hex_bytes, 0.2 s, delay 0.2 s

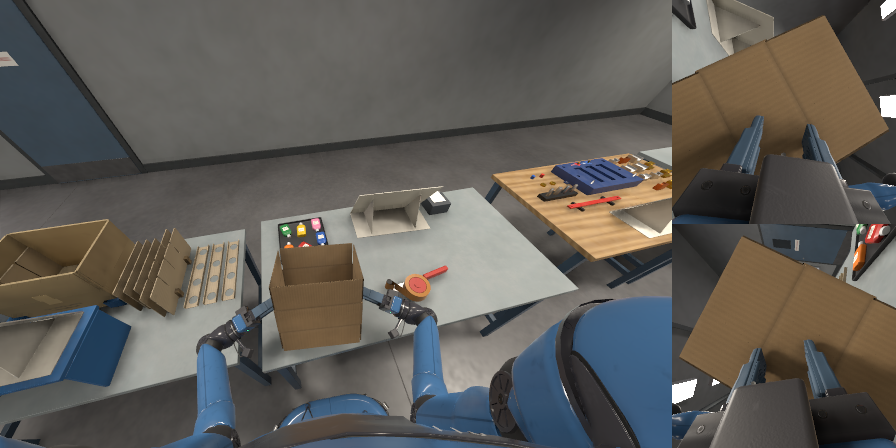R 96 740 358, -93 -15 35, -3 94 33, 50. L -212 740 321, 82 -16 55, 4 -94 -33, 51. Base. Head -9 47. Camera 941, 0 73 68, 100 0 0

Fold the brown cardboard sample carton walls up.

79189B7C287880D72A7877817587C27918018DB778800800800800800
